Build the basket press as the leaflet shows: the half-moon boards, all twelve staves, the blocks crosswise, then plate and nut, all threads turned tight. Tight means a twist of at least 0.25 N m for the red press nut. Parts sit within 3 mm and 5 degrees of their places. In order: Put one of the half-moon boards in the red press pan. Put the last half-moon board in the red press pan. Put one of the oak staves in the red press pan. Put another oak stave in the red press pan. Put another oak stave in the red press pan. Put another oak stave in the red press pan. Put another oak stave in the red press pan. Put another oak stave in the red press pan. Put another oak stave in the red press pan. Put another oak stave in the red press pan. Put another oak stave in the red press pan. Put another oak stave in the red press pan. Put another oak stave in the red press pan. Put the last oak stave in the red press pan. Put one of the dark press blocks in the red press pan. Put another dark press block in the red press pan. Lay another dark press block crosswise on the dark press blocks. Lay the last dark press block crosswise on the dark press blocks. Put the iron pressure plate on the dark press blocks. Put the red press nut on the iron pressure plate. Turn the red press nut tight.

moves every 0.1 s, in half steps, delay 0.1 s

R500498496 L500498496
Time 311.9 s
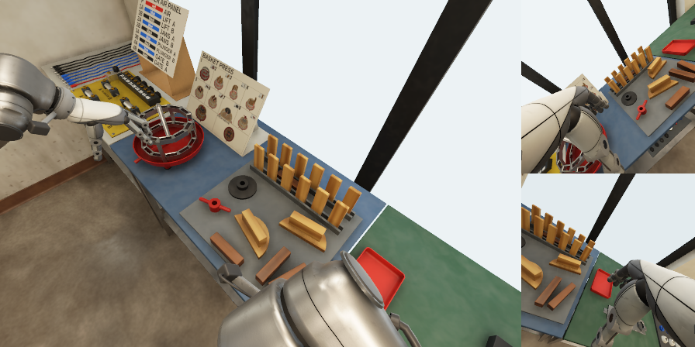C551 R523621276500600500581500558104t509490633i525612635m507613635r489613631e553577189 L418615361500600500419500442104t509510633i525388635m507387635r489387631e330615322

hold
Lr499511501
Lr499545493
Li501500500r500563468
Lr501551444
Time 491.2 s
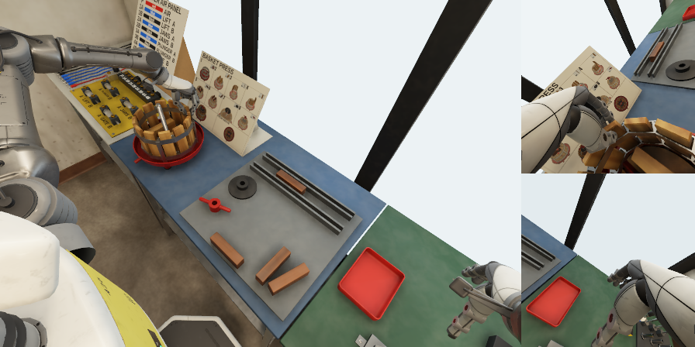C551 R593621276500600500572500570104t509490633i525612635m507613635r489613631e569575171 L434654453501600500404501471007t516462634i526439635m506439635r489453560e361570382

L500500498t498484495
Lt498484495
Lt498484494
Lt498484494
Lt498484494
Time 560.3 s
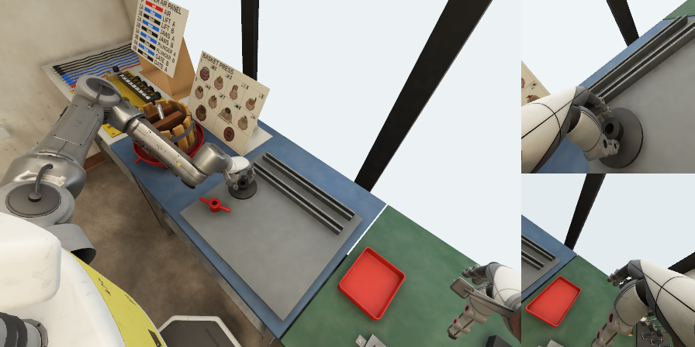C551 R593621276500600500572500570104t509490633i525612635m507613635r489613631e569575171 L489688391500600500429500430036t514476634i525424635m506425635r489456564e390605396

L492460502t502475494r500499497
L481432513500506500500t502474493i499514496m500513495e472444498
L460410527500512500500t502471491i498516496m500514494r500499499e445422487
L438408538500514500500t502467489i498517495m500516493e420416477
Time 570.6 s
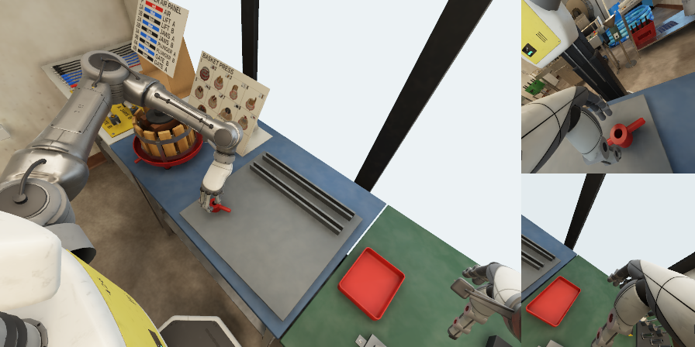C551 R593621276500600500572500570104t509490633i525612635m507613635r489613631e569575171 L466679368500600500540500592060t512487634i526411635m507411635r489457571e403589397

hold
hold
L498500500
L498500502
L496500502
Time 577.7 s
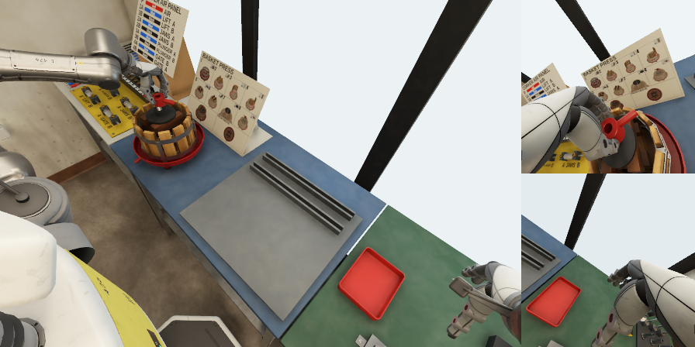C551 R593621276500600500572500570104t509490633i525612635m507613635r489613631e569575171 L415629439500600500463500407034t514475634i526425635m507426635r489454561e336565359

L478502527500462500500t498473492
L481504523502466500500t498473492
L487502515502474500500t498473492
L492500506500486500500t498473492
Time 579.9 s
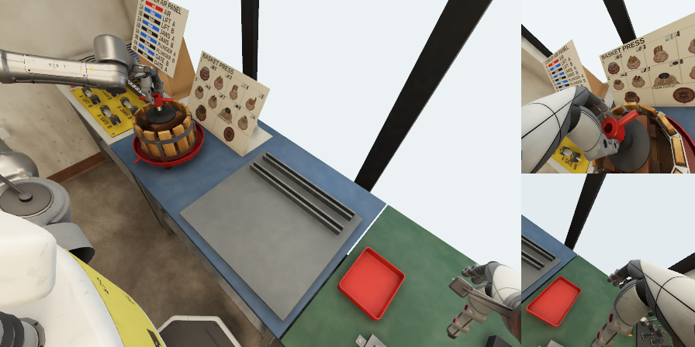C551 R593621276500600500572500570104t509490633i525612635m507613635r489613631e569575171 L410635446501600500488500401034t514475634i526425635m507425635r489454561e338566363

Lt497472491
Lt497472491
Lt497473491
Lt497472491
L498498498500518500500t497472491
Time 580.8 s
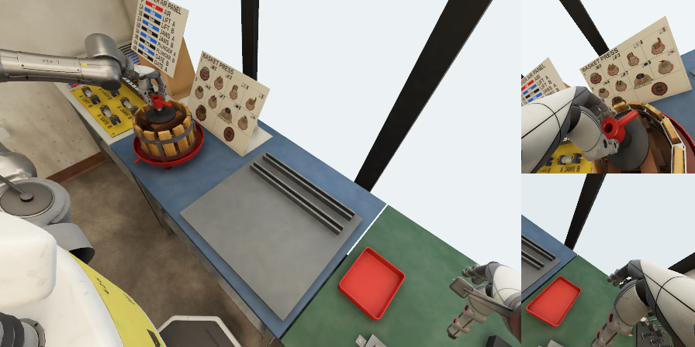C551 R593621276500600500572500570104t509490633i525612635m507613635r489613631e569575171 L410636445501600499456500410033t514475634i527425635m507426635r489454561e337565361

L496500498500582500500t497473491
L498498498500582500500t497474492i497514496
L498498498500584498500t497474492
L498498498500594498500t497474492
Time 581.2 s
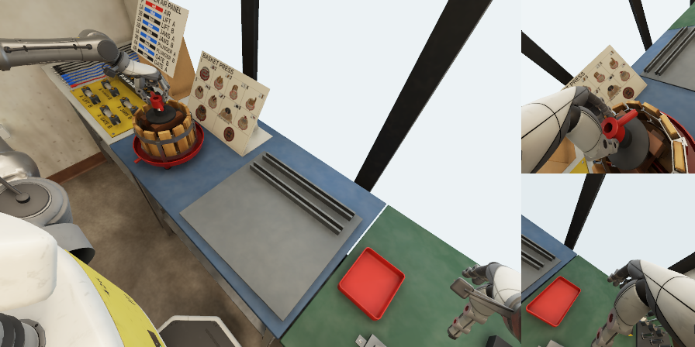C551 R593621276500600500572500570104t509490633i525612635m507613635r489613631e569575171 L410636445501600500410501457033t515474633i526425635m507425635r489454561e339566364

L498498498500604500500t497474492m500514495
L498498498500608500500t497474492
L498496498500604500500t497474492e593522572
L498496498500570500500t496474492
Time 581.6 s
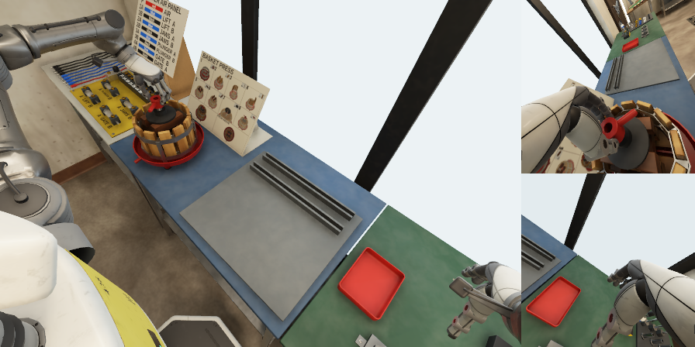C551 R593621276500600500572500569104t509490633i525612635m507613635r489613631e569575171 L410636445502600500404502529033t515474633i526425635m507425635r489454561e351570376

Lt496474492
L498496496498506502500t496474492
Lt496474492
Lt496474492
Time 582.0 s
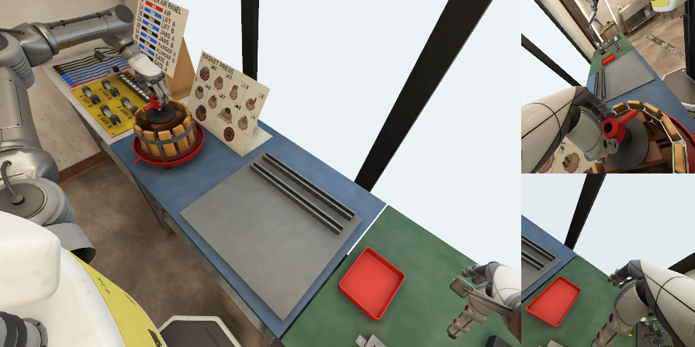C551 R593621276500600500572500570104t509490633i525612635m507613635r489613631e569575171 L410636445502600500413502549033t515475633i526425635m507425635r489454561e359572382

L498498498t497479494i499512497m500511496
Lt498492498i500505499m500504499
Lt500501500i499500500m500500501
Li499499500m500499500
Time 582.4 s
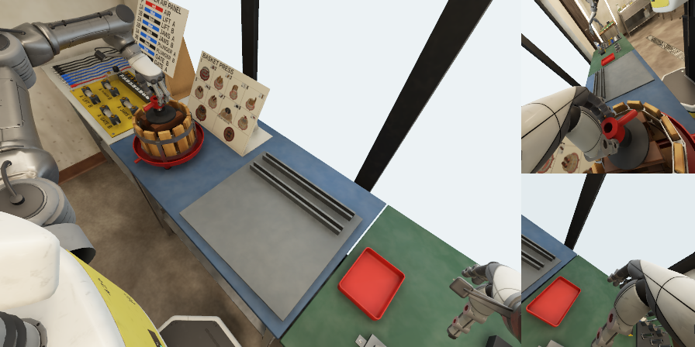C551 R593621276500600500572500570104t509490633i525612635m507613635r489613631e569575171 L410636445501600499413502549035t514475633i526424635m507425636r489454561e359572382

hold
Lt500501500i500499500m500500499
Lt500502500i500498500m500498500
Lt499506500i500494500m500493500r500501503
Lt499508500i500491500m500489499r500501506
Lt498510500i500489500m500489499r500501506
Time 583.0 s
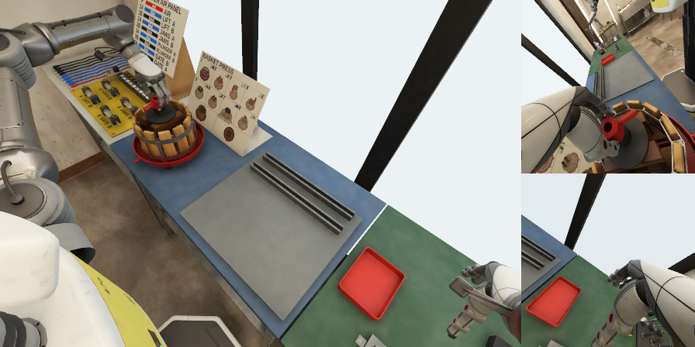C551 R593621276500600500572500570104t509490633i525612635m507613635r489613631e569575171 L410636446501600499413501549043t514479633i526420635m507420636r489454561e359572382

Lt498510500i500489500m500490500r500501506
Lt498511500i500490500m500491500r500502505
Lt498511500i500490500m500490500
Lt498511500i500490500m500490500
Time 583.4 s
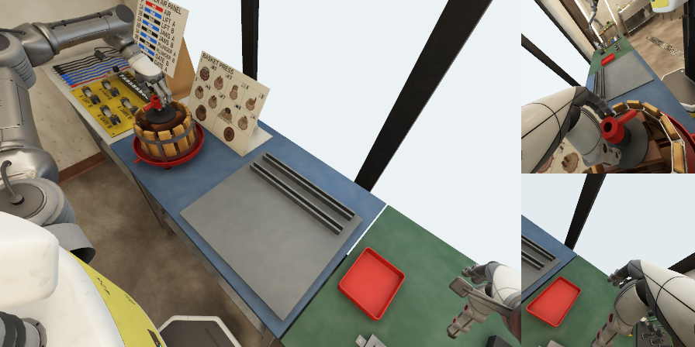C551 R593621276500600500572500570104t509490633i525612635m507613635r489613631e569575171 L410636446501600499413502549070t512492634i526405636m507406635r489456570e359572382

Lt498510500i500489500m500490500
Lt498510500m500490500
Lt499508499i500493499m500491500
hold
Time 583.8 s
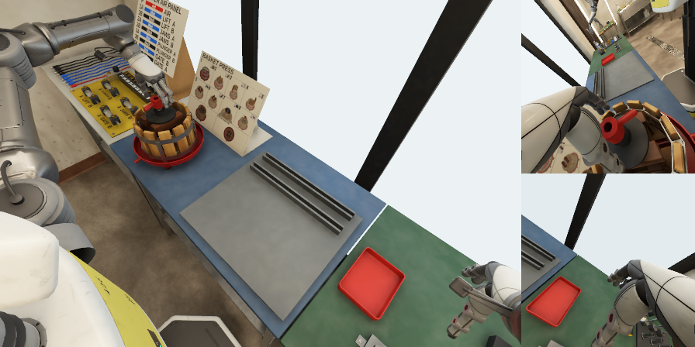C551 R593621276500600500572500570104t509490633i525612635m507613635r489613631e569575171 L410636446501600499413502549098t509506634i526392636m507393635r489457571e360572382

hold
hold
hold
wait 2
L506494500498500492500
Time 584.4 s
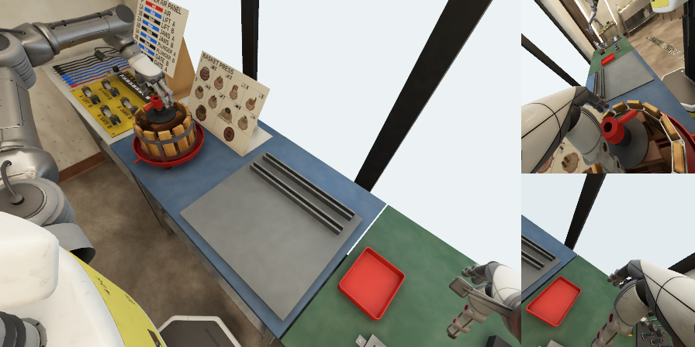C551 R593621276500600500572500570104t509490633i525612635m507613635r489613631e569575171 L410636446501600499413502549104t509510633i526388635m507387635r489457571e360572382

L514488505491500485500
L521488511489502481500
L529490512489506481500
L551494507491516487500
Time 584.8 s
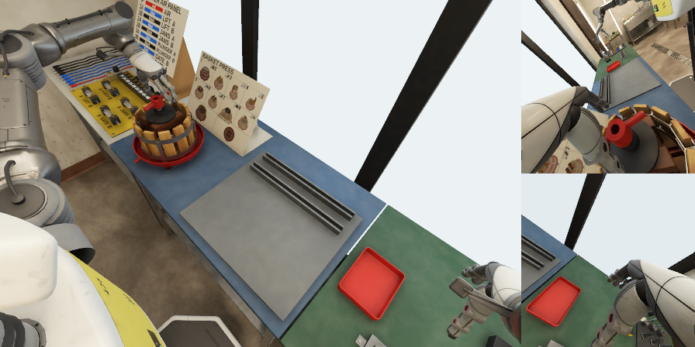C551 R593621276500600500572500570104t509490633i525612635m507613635r489613631e569575171 L414634447512599493414514549104t509510633i526388635m507387635r489457571e363574385

L572496496496526494500
L576498469500530500500
L564498442502530502500e514490505
L543496419500520500500t500498501e475480486
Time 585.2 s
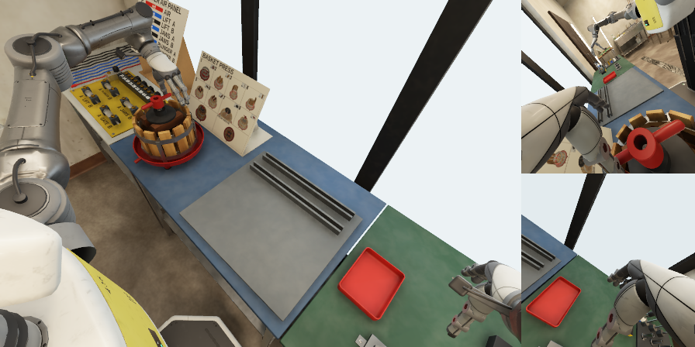C551 R593621277500600500572500570104t509490633i525612635m507613635r489613631e569575171 L426634446515598488423519561104t509512632i526388635m507387635r489457571e374577390

L518496409500510498500e448476473
L484498411t500497501
L457500421t500497501
L432500442t500497501
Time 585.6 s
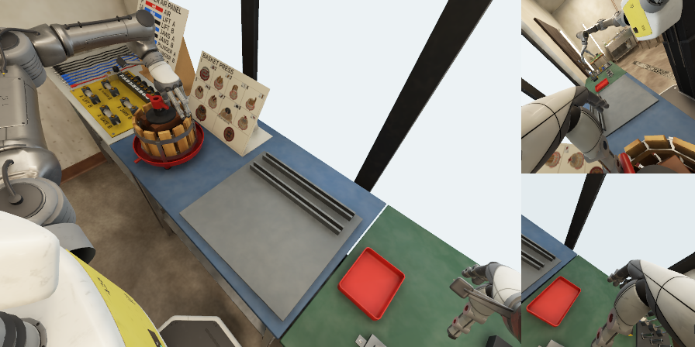C551 R593621276500600500572500570104t509490633i525612635m507613635r489613631e569575171 L429634427513598488430518569104t509511633i526388635m507387635r489457571e364572384

L416500469
L412500504
L418500533
L440500562
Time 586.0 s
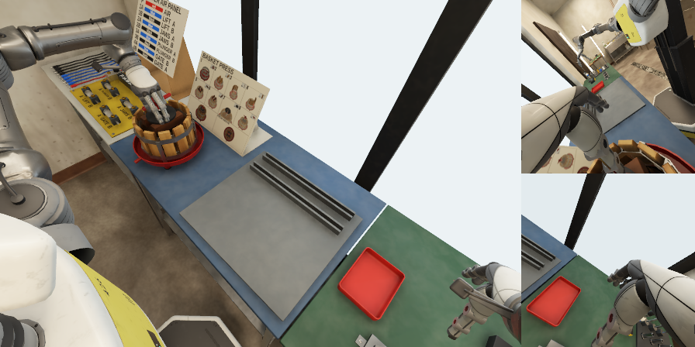C551 R593621276500600500572500569104t509490633i525612635m507613635r489613631e569575171 L413634423514598487430519569104t509507634i526388635m507387635r489457571e352570376

L465500580t500502499
L501500586t500503499
L533500580t499504499e604528560
L562500558
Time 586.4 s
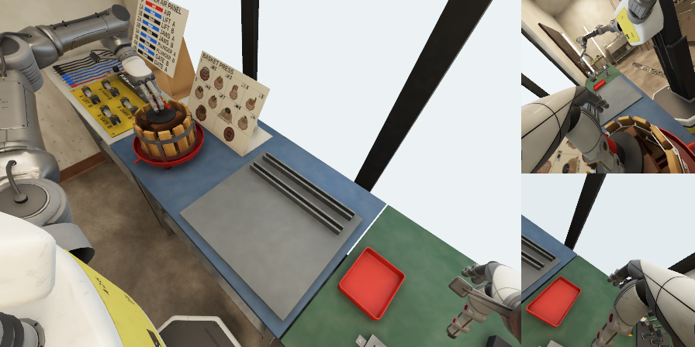C551 R593621276500600500572500570104t509490633i525612635m507613635r489613631e569575171 L408635440515598486430520568104t509508633i526388635m507387635r489457571e361575384

L582498535t500503499
L588498500
L584498471502500502500
L564496440t500498500e473478488
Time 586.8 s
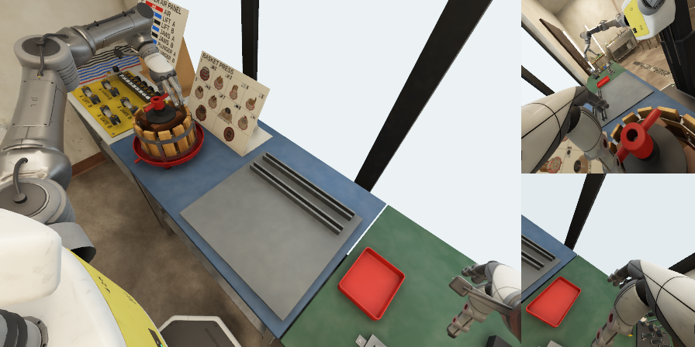C551 R593621277500600500572500570104t509490633i525612635m507613635r489613631e569575171 L424635445513598486430519568104t508513632i526388635m507387635r489457571e377578391

L541498421t500497501e450472475
L508498411t500496502
L478498411
L447498427t500497501
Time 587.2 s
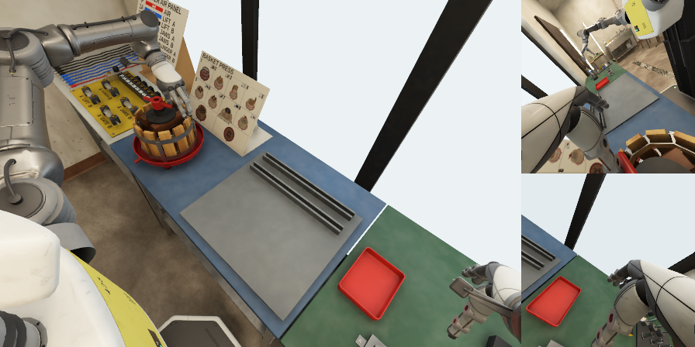C551 R593621276500600500572500570104t509490633i525612635m507613635r489613631e569575171 L431636432512598487430518569104t509512632i526388635m507387635r489457571e367573386

L423498451t500498501
L411498484
L413500513
L427500547
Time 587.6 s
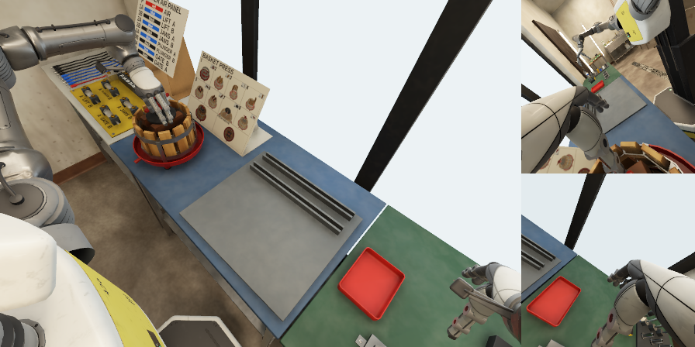C551 R593621276500600500572500570104t509490633i525612635m507613635r489613631e569575171 L415635422513598488430518569104t509508634i526388635m507387635r489457571e352570377

L448500569t500502499
L481500583
L511500585t500503499e596526560
L545500571t500503499e606526558
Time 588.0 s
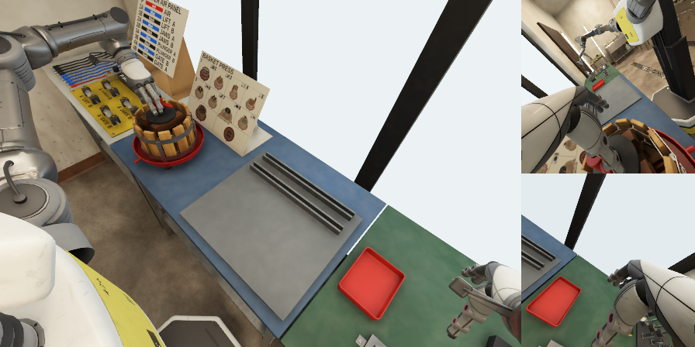C551 R593621276500600500572500570104t509490633i525612635m507613635r489613631e569575171 L407635435514598487430519568104t509508633i526388635m507387635r489457571e359573382

L571500552e601522546
L585500519
L590498490
L577498457
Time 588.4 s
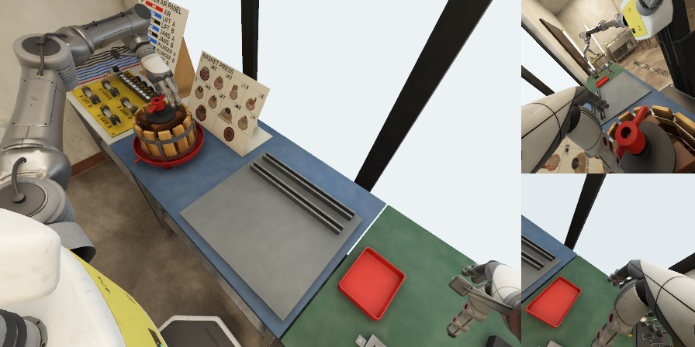C551 R593621277500600500572500570104t509490633i525612635m507613635r489613631e569575171 L421636446513598486429519568104t509511632i526388635m507387635r489457571e377577391

L560496432
L529496416t500499500
L498498410t500500499
L463498418t500501499
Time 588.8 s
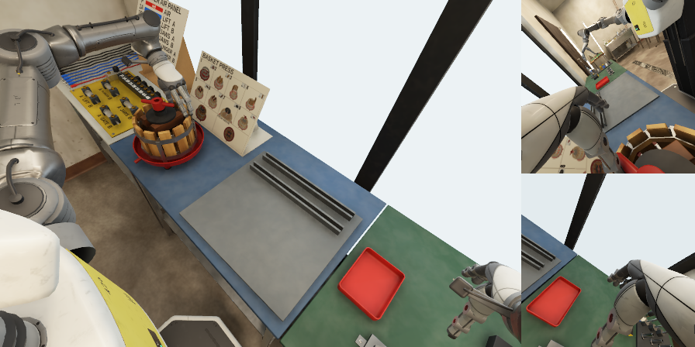C551 R593621276500600500572500570104t509490633i525612635m507613635r489613631e569575171 L432636435512598487430518569104t508513632i526388635m507387635r489457571e369574388

L438498434t500501499
L420498463
L409500494
L416500529t500501500
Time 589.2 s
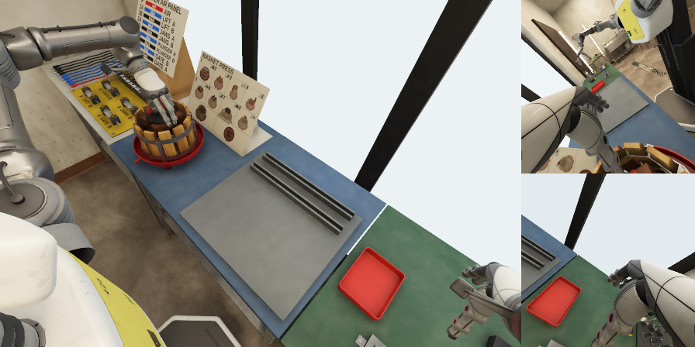C551 R593621276500600500572500569104t509490633i525612635m507613635r489613631e569575171 L418636421513598488430518569104t508513631i526388635m507387635r489457571e354570378

L433500556t500502500e527506520
L463500576
L491498585
L527500578t500501499
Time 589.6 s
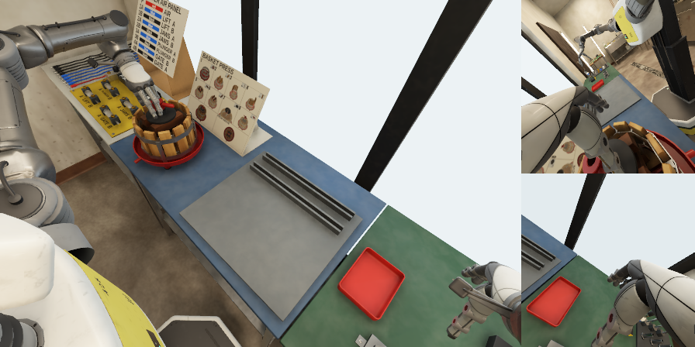C551 R593621276500600500572500570104t509490633i525612635m507613635r489613631e569575171 L407636432514598487430519568104t508513631i526388635m507387635r489457571e357572381

L554500567
L577500539
L589500510
L587498477
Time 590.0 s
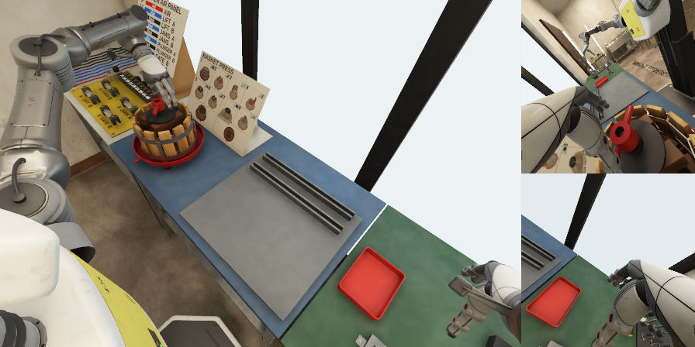C551 R593621277500600500572500570104t509490633i525612635m507613635r489613631e569575171 L418637446513598486429519568104t508515630i526388635m507387635r489457571e375578391

L575496447
L545496425
L518498411
L483498413
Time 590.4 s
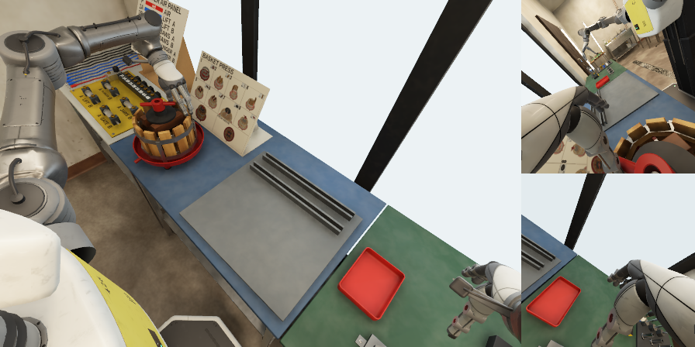C551 R593621276500600500572500570104t509490633i525612635m507613635r489613631e569575171 L431637437512598487430518569104t508515630i526388635m507387635r489457571e372575389

L455498421t500498501
L429498446
L414500473
L414500505
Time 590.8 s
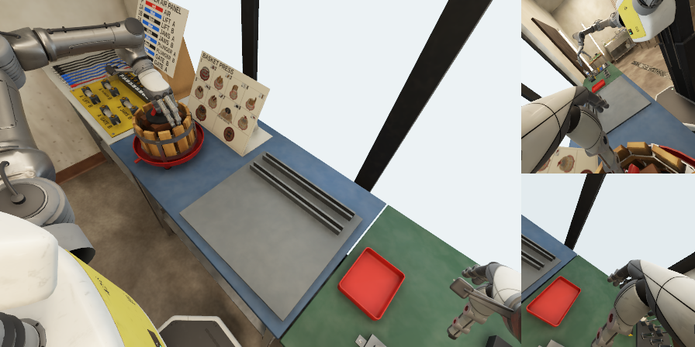C551 R593621276500600500572500570104t509490633i525612635m507613635r489613631e569575171 L424637422513598488430518569104t508514631i526388635m507387635r489457571e356571379

L426500529
L447500543t500502499
L467500548t500502499
L485498549
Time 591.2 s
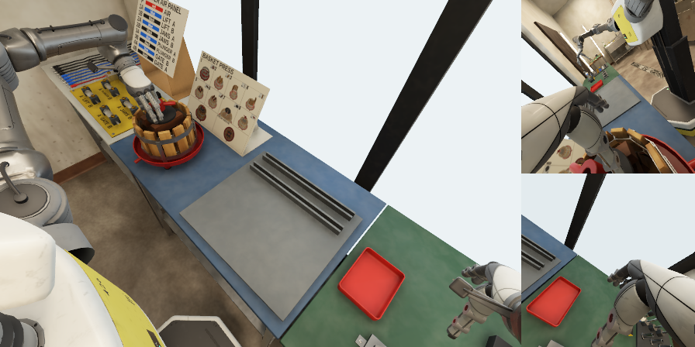C551 R593621276500600500572500570104t509490633i525612635m507613635r489613631e569575171 L407638428514598487430519568104t509513631i526388635m507387635r489457571e353572378

L495498550t500502499
L505498546e556514537
L513498541
L514496525
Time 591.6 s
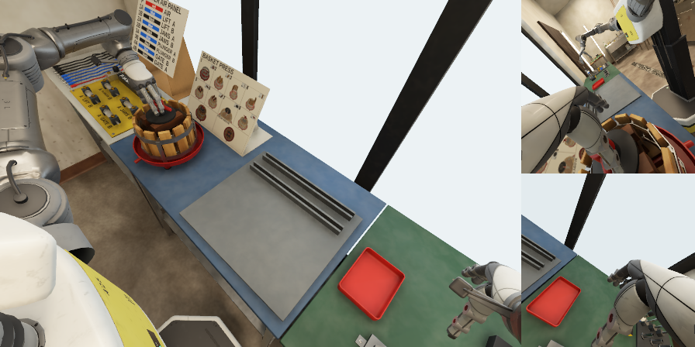C551 R593621276500600500572500570104t509490633i525612635m507613635r489613631e569575171 L407638438514598486429519568104t509510632i526388635m507387635r489457571e362575384

L509498511
Lt499506498
hold
L504498500
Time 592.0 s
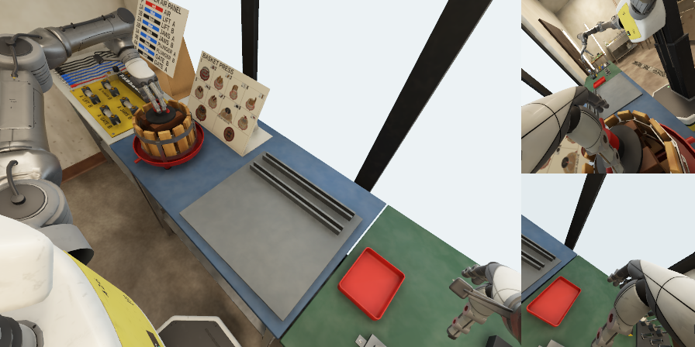C551 R593621276500600500572500570104t509490633i525612635m507613635r489613631e569575171 L407638440513598486428519567104t509508633i526388635m507387635r489457571e366576386

L499492486
L492482472
L490454473
L489426477502500500500t500499501
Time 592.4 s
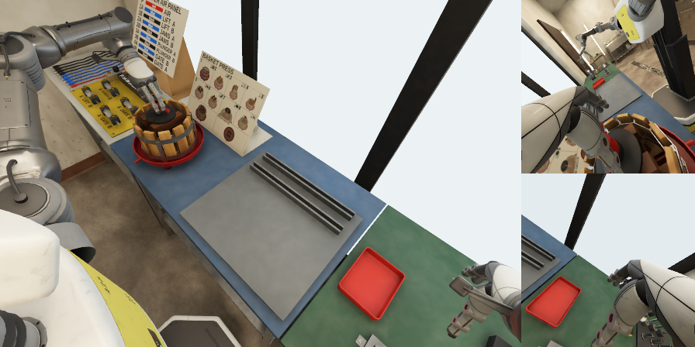C551 R593621277500600500572500569104t509490633i525612635m507613635r489613631e569575171 L407635438513598487429518568104t508514631i526388635m507387635r489457571e362574384

L482416473504490504500t500497502
L472424464506480508500t500496502
L463442458507474510500
L459460454507472510500
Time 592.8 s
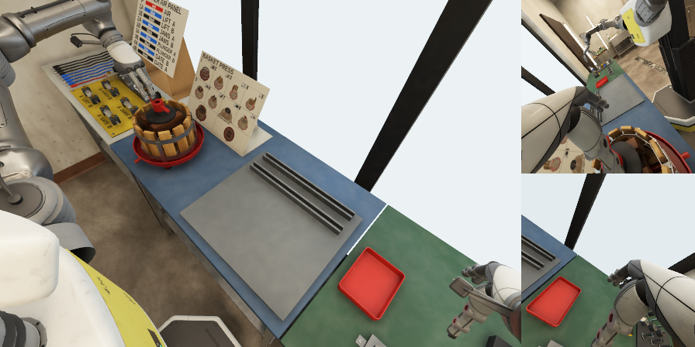C551 R593621276500600500572500570104t509490633i525612635m507613635r489613631e569575171 L402620432510599492422513562104t509511633i526388635m507387635r489457571e352569376

L459470454507470512500
L459472454507470512500
L465476460507474510500
L472480468504480508500e463502456
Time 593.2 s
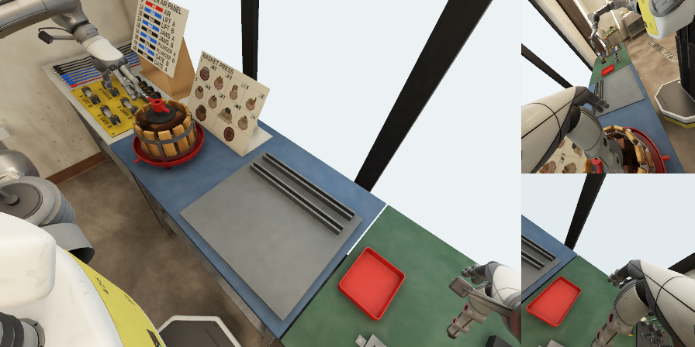C551 R593621276500600500572500570104t509490633i525612635m507613635r489613631e569575171 L393614424503600499410503544104t509511633i526388635m507387635r489457571e338565362

L485488481502490504500
hold
L498500498
hold
